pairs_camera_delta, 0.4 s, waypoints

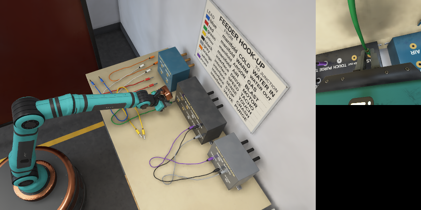R 63 -12 1533, 67 8 74, -42 -77 47, 13. Camera 1352, 3 -53 -85

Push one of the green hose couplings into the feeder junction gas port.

position x=+5 y=+0 z=+1 rotation rx=+0.0 ry=+0.3 rz=-0.1 grip=-13
